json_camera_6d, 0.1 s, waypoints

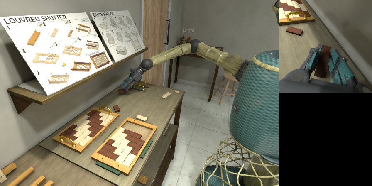R -107 -48 1245, -70 71 8, -36 -45 82, 32. Camera 634, 0 -88 -47
{"arm": {"position": [-0.107, -0.048, 1.245], "rotation": [-0.619, -0.539, -0.572, -0.362, -0.450, 0.816], "gripper": 0.032}}

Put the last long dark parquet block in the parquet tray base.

{"arm": {"position": [-0.103, -0.005, 1.162], "rotation": [-0.653, -0.604, -0.457, -0.171, -0.471, 0.866], "gripper": 0.000}}
